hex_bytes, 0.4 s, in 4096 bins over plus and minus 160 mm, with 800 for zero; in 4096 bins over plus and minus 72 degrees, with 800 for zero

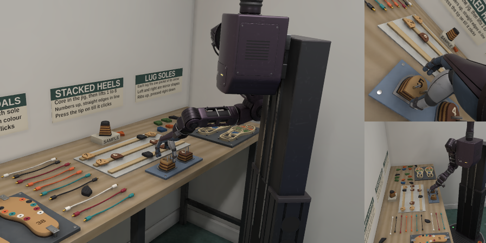R -34 543 1258, -1 100 0, -80 0 59, 63, tips 12 1 105, 20 77 105, 5 77 105, -9 34 54, -18 32 49. Base. Camera 601, 2 30 95, 100 -5 0

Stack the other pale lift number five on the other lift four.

626A396D38007F47F338B8008008008008008008008008008008008007FD80480D800800800
